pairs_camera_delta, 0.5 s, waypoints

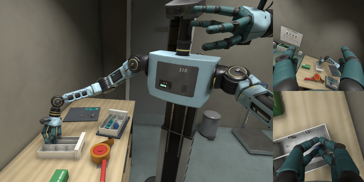R -490 277 875, -15 99 -4, -96 -14 24, 0, tips 19 -5 132, 19 8 132, -19 5 132, -19 -9 131. L 158 -155 367, -100 0 9, 6 -70 71, 112, tips 19 66 131, 19 -66 131, -19 -66 131, -19 66 131. Base. Camera 679, 4 -93 -37

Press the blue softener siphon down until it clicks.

R: position x=+1 y=+15 z=+5 thumb thumb_x=+0 thumb_y=+5 thumb_z=-2 index index_x=+0 index_y=-7 index_z=-3 middle middle_x=+0 middle_y=-7 middle_z=-3 ring ring_x=+0 ring_y=+5 ring_z=-2 | L: position x=+2 y=+0 z=+0 | base forward=+0 left=+0 turn_left=+0.0
